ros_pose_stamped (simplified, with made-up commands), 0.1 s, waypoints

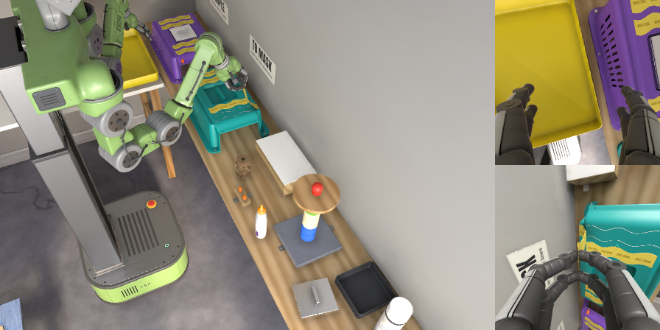R 577 4 235, 50 14 -85, -86 0 -50, 0, tips 18 -4 145, 18 6 145, -18 4 145, -18 -4 145. L 297 577 160, 14 23 -96, 96 -26 8, 126, tips 18 74 147, 18 -74 147, -18 -74 147, -18 74 147. Base. Camera 79 -1172 1256, 27 59 -76, 91 -41 0
right_pose: {position: {x: 0.5766, y: 0.0038, z: 0.2350}, orientation: {x: -0.694, y: 0.668, z: -0.135, w: 0.234}}
right_gripper: {position: 0.0000}
right_thumb: {thumb_x: 0.0183, thumb_y: -0.0035, thumb_z: 0.1453}
right_index: {index_x: 0.0184, index_y: 0.0058, index_z: 0.1455}
right_middle: {middle_x: -0.0184, middle_y: 0.0045, middle_z: 0.1448}
right_ring: {ring_x: -0.0184, ring_y: -0.0045, ring_z: 0.1449}
left_pose: {position: {x: 0.2970, y: 0.5767, z: 0.1596}, orientation: {x: -0.783, y: -0.607, z: -0.128, w: 0.050}}
left_gripper: {position: 0.1261}
left_thumb: {thumb_x: 0.0184, thumb_y: 0.0740, thumb_z: 0.1466}
left_index: {index_x: 0.0184, index_y: -0.0741, index_z: 0.1465}
left_middle: {middle_x: -0.0184, middle_y: -0.0741, middle_z: 0.1465}
left_ring: {ring_x: -0.0184, ring_y: 0.0741, ring_z: 0.1465}
base: {forward: 0.0000, left: 0.0000, turn_left: 0.000}

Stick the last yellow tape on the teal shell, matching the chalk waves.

right_pose: {position: {x: 0.5507, y: 0.0039, z: 0.2273}, orientation: {x: -0.694, y: 0.667, z: -0.136, w: 0.233}}
right_thumb: {thumb_x: 0.0183, thumb_y: 0.0265, thumb_z: 0.1228}
right_index: {index_x: 0.0184, index_y: -0.0360, index_z: 0.1117}
right_middle: {middle_x: -0.0184, middle_y: -0.0357, middle_z: 0.1108}
right_ring: {ring_x: -0.0184, ring_y: 0.0358, ring_z: 0.1108}
left_pose: {position: {x: 0.2975, y: 0.5761, z: 0.1598}, orientation: {x: -0.783, y: -0.607, z: -0.128, w: 0.050}}
base: {forward: -0.0003, left: 0.0000, turn_left: 0.000}
